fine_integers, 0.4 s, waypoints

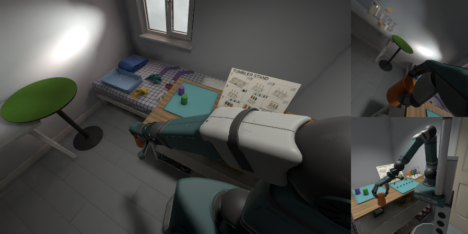R 264 412 229, 8 17 -98, 48 86 19, 43, tips 15 17 124, 24 75 125, 7 75 125. Base. Camera 13 188 765, 60 12 -79, 20 -98 0
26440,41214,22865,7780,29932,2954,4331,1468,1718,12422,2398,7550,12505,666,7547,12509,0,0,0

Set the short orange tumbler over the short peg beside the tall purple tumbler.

33122,33515,20223,10857,28664,2751,2870,1584,2825,12253,2362,6944,12453,658,7038,12391,6,0,-5
